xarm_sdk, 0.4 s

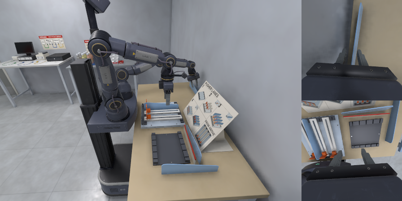R 380 -260 1092, 0 0 -100, 0 -100 0, 60. L 744 341 894, 29 0 -96, -96 -3 -29, 35. Base. Camera 281 -960 1500, 1 86 -50, 100 -3 -4
right.set_servo_cartesian([380.5, -259.8, 1092.4, 180.0, 0.2, 0.2])
right.set_gripper_position(465)
left.set_servo_cartesian([743.9, 341.1, 893.7, -162.9, -0.2, -88.4])
left.set_gripper_position(269)
base.move(0.0, 0.0, 0.0)

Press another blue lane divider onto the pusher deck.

right.set_servo_cartesian([380.6, -259.9, 1092.4, 179.9, 0.2, 0.2])
left.set_servo_cartesian([744.4, 340.9, 856.5, -162.8, -0.2, -88.4])
base.move(0.0, -0.1, 0.0)
